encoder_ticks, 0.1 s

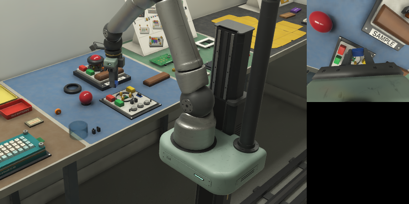R joints 88 22 -4 113 2 45 -37, 26 -458 64, 0 0 -100, -84 -54 0, 35. Torso joints 447. Base. Camera 1028 763 883, -62 -61 -50, -71 70 3
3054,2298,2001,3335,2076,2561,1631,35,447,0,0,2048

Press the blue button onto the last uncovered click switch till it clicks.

3106,2263,2033,3389,2057,2543,1433,25,447,0,0,2048
